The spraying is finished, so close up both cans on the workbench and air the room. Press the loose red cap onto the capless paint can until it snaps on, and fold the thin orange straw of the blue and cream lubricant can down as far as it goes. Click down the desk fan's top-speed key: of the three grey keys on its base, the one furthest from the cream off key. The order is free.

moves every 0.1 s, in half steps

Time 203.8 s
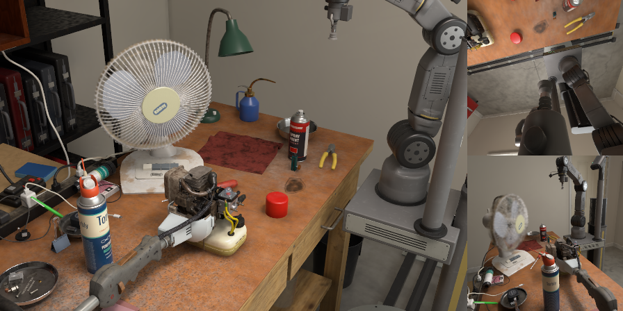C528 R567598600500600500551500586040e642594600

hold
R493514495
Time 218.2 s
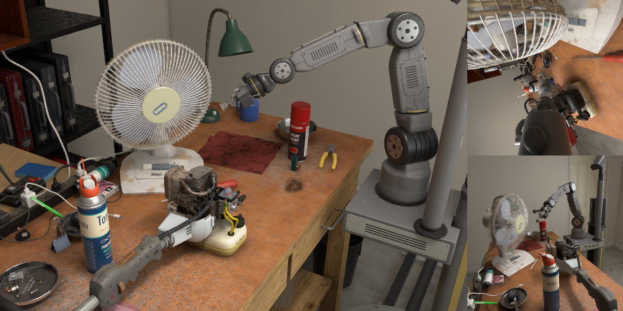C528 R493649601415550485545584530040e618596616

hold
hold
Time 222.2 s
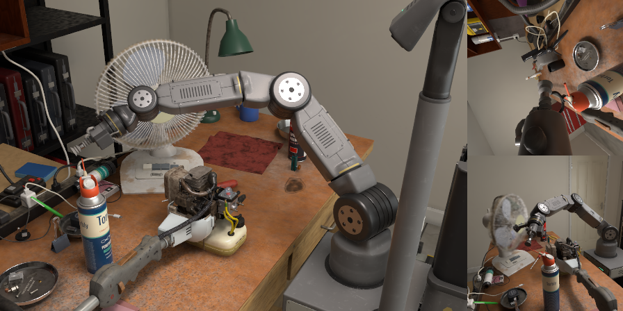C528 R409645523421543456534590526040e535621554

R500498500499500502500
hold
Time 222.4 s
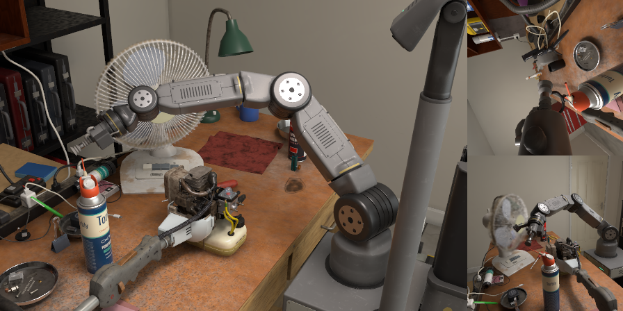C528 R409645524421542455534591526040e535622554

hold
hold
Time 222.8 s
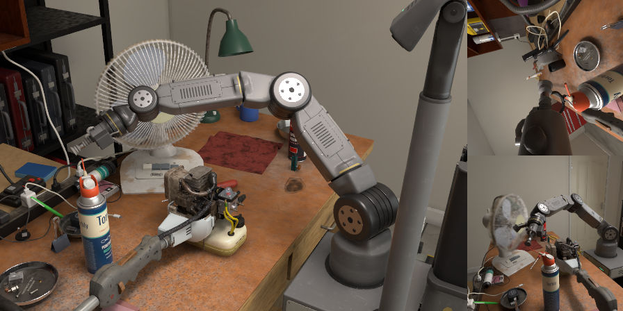C528 R409645524421542455534591526040e535622554

hold
hold
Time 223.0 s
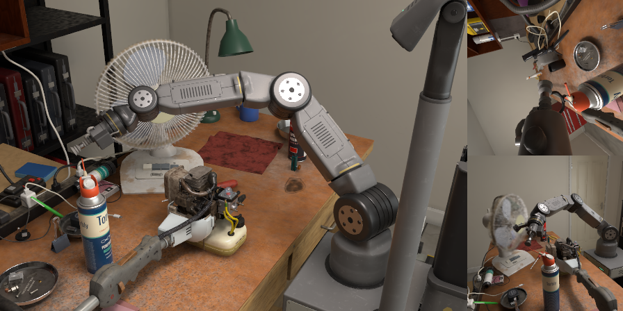C528 R409645524421542456534591526040e535622554

hold
hold
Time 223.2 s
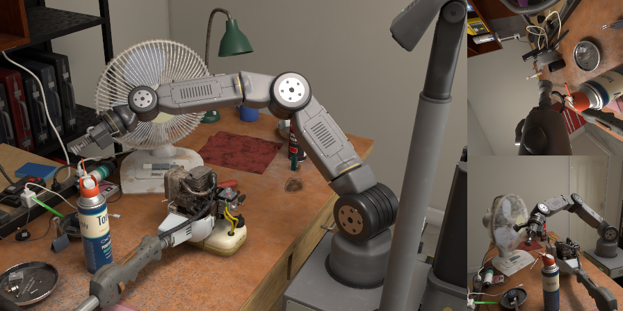C528 R409645524421542456534591526040e535622554

hold
hold
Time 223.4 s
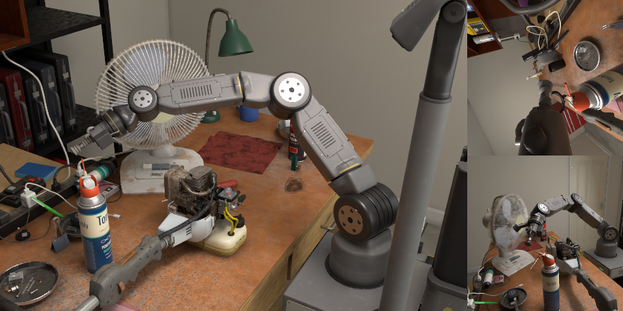C528 R409645524421542456534591526040e535622554

hold
hold
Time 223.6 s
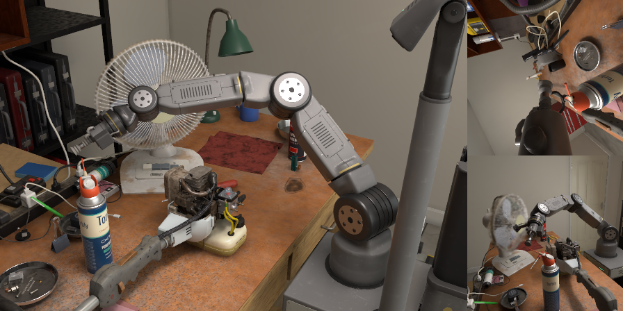C528 R409645524421542456534591526040e535622554

hold
hold
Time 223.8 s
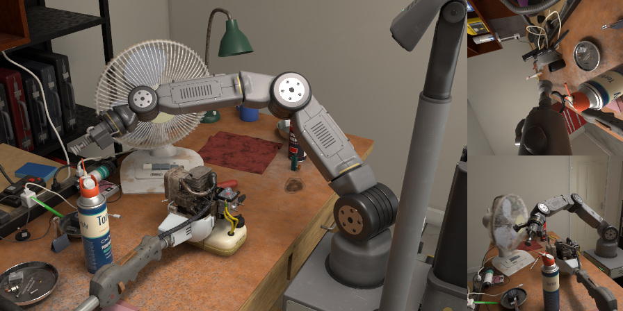C528 R409645524421542456534591526040e535622554

hold
hold
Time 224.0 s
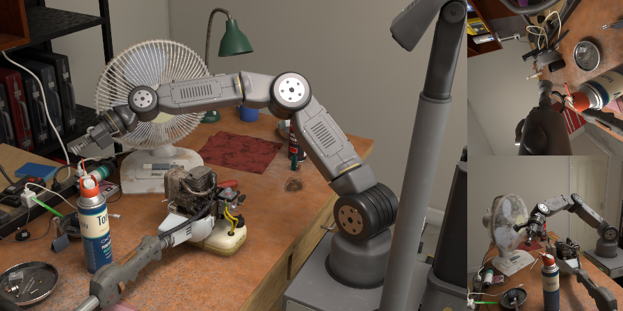C528 R409645524421542456534591526040e535622554

hold
R505520493
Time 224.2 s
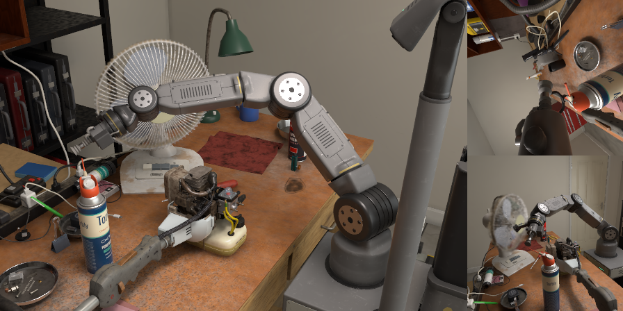C528 R409645523421542456534591526040e535622554

R508540491
R504544495
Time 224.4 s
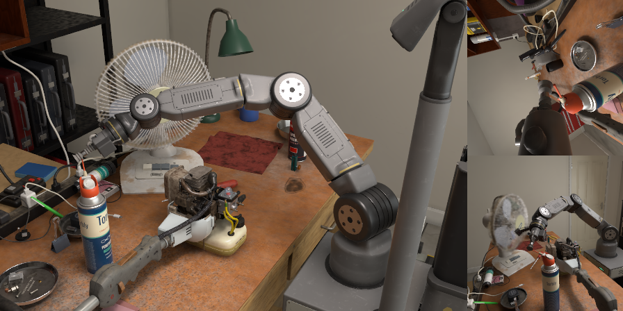C528 R410650522421542456534591526040e535622556

R499540502
R498538506
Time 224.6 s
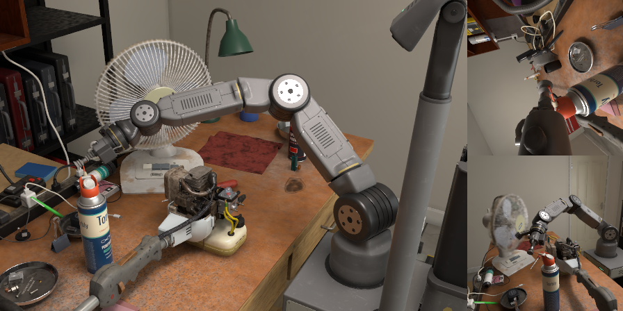C528 R409655523421542456534591526040e535624557

R500538504
R501538498
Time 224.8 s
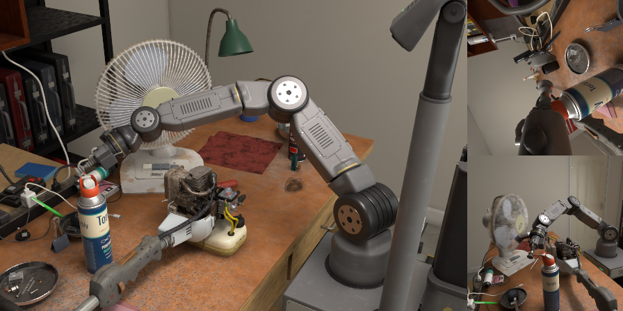C528 R409659523421542456533591526040e534626559

R503538493
R506534487
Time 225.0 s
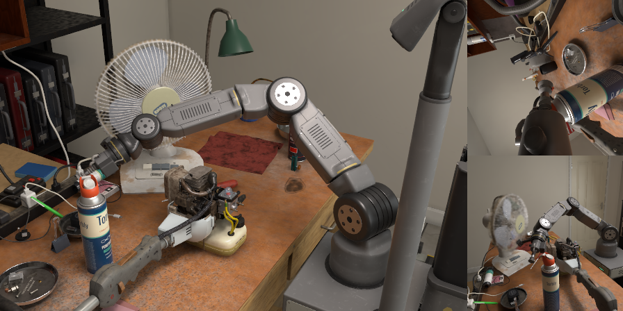C528 R410663522421542456534591526040e534627560

R506528485
R504520485
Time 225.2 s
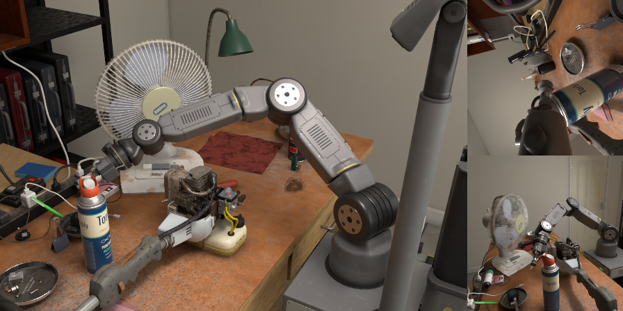C528 R411666520421542455534591526040e534628560

R504514486
R503508493
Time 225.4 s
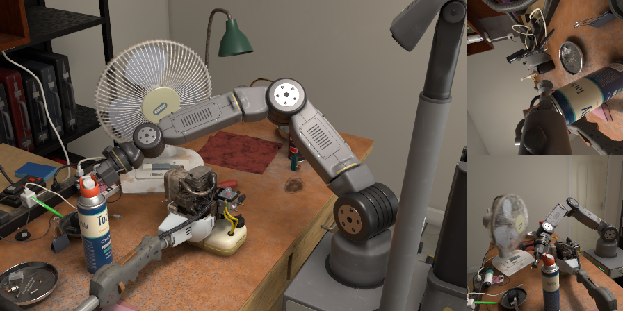C528 R411667519421542456534591526040e533628560

hold
hold
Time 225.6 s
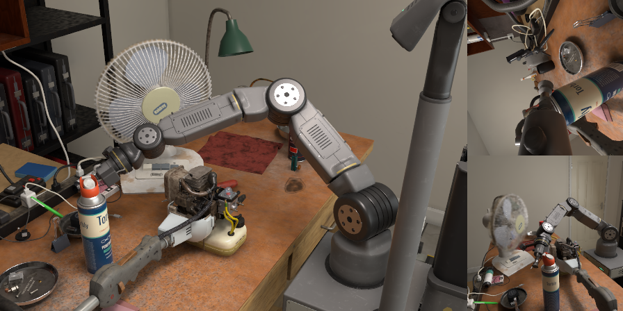C528 R411667519421542456534591526040e533628560

hold
hold
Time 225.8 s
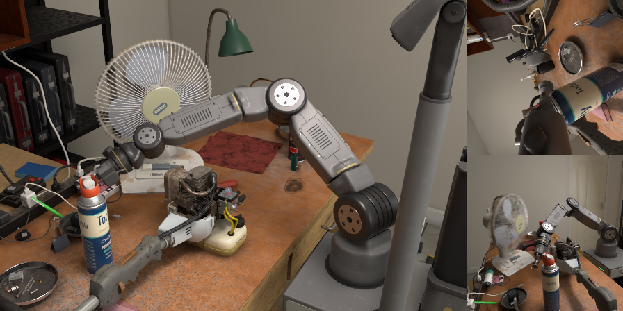C528 R411667519421542456534591526040e533628560

hold
hold
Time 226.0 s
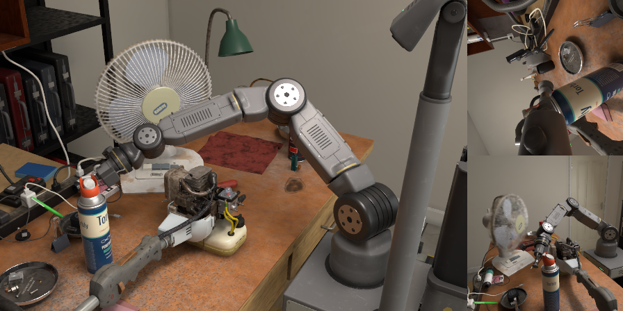C528 R411667519421542455534591526040e533628560

hold
R502484512
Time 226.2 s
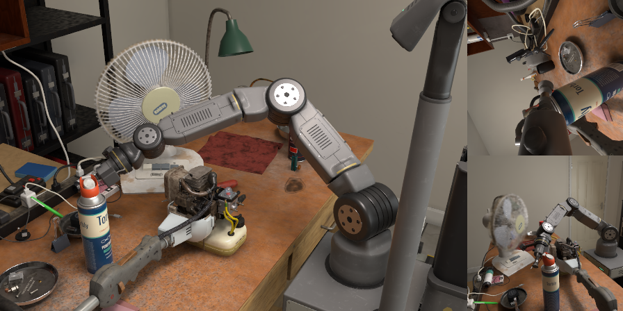C528 R411667519421542455534590526040e533628560

R506468527
R523452538
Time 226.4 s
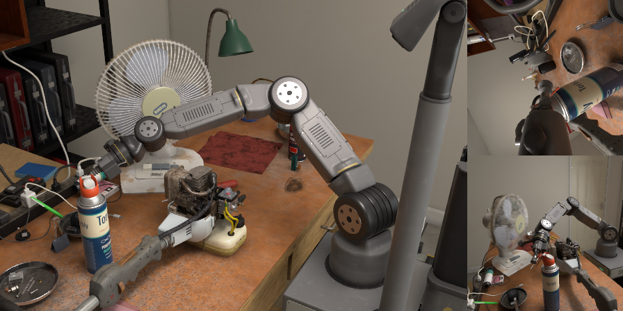C528 R412663523421542455534591526040e535627561

R538444543
R550440541
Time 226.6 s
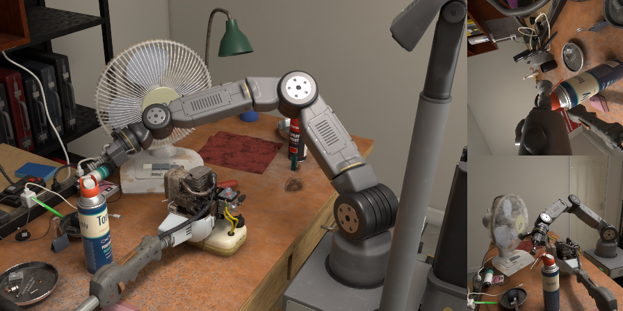C528 R417656528421542456534591526040e540624562

R556442537e562474513
R558442533e564476512
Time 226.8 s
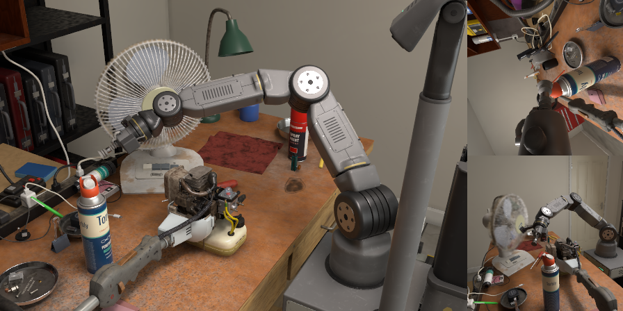C528 R424650532421542456534591526040e547621563

R557446529
R547456522
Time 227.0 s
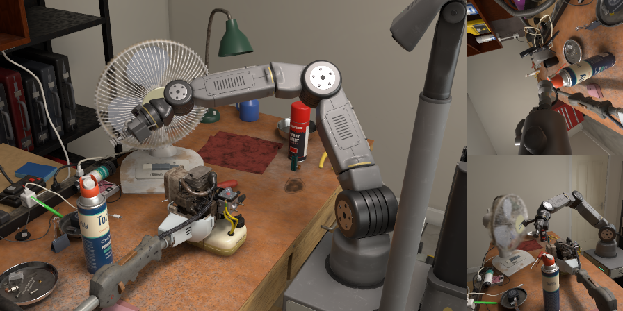C528 R430644535421542456534591526040e555618564

R534468517
R516484509
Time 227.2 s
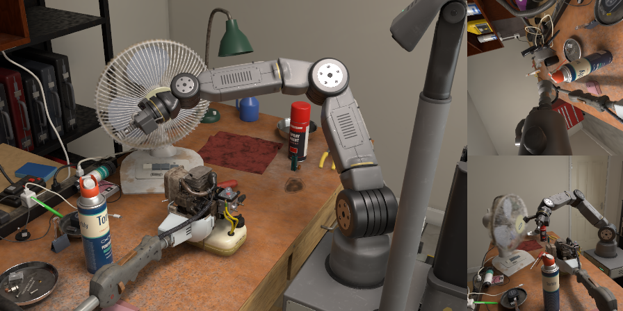C528 R433641536421542456534591526040e559616564

R504496502
hold
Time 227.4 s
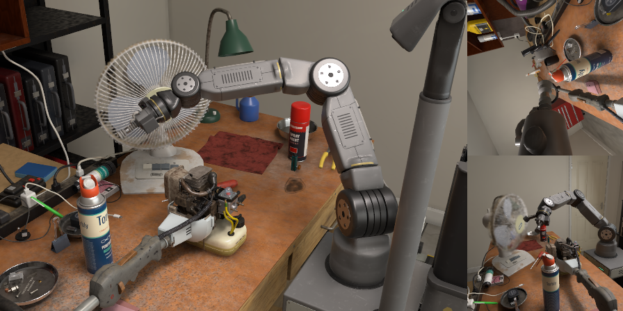C528 R433641536421542456534591526040e559616564

R500500500
hold
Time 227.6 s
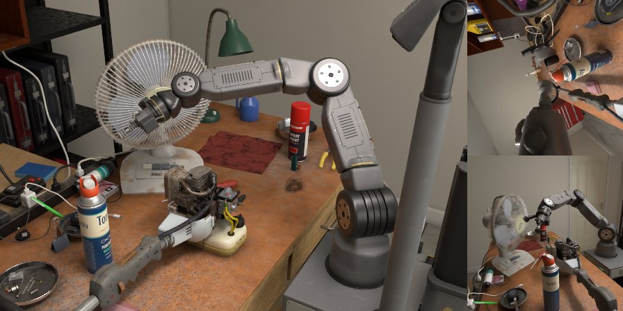C528 R433641536421542455534591526040e559616564

hold
hold
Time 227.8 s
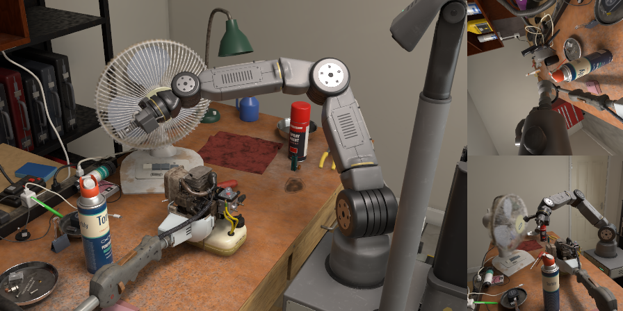C528 R433641536421542455534591526040e559616564

hold
hold
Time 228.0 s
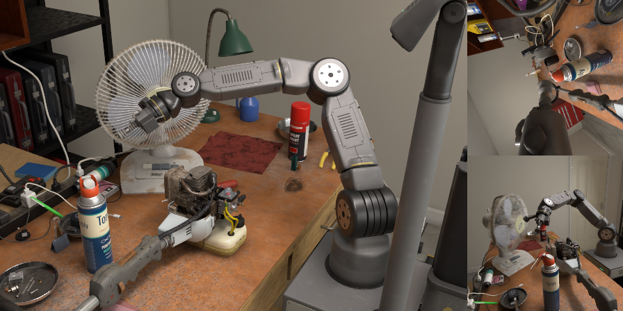C528 R433641536421542455534591526040e559616564

hold
hold
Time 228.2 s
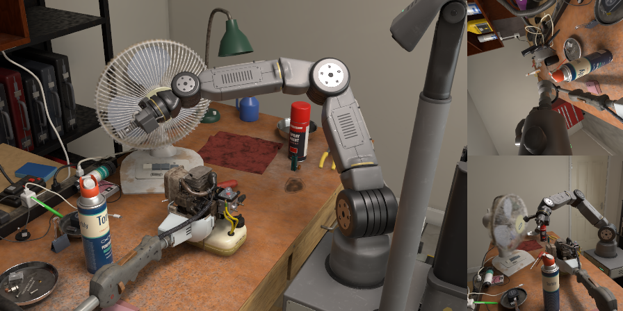C528 R433641536421542455534591526040e559616564

hold
hold
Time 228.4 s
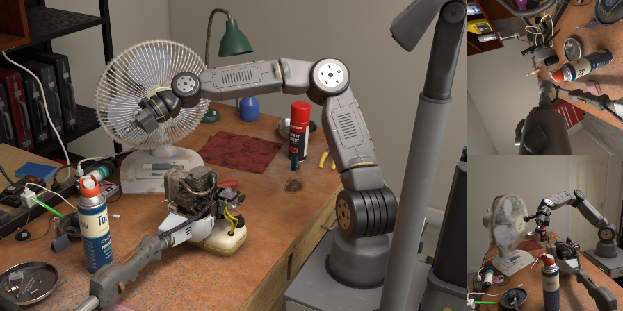C528 R433641536421542456534591526040e559616564

hold
hold
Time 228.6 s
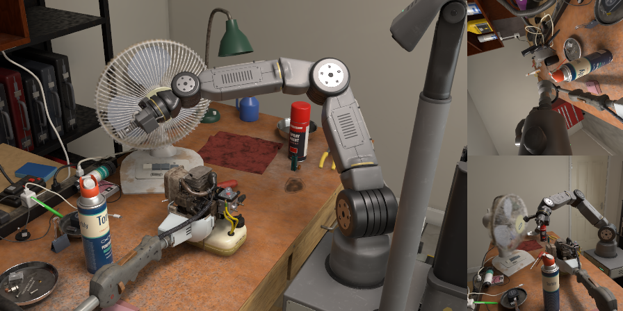C528 R433641536421542456534591526040e559616564

hold
hold
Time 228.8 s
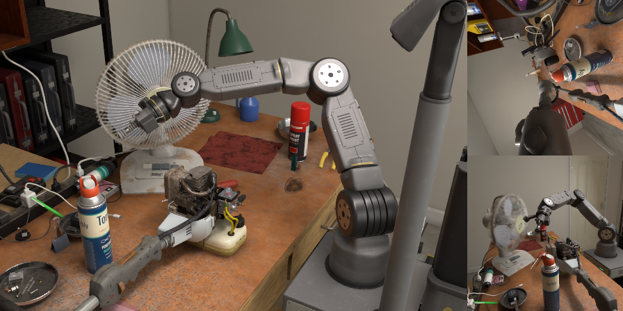C528 R433641536421542456534591526040e559616564

hold
hold
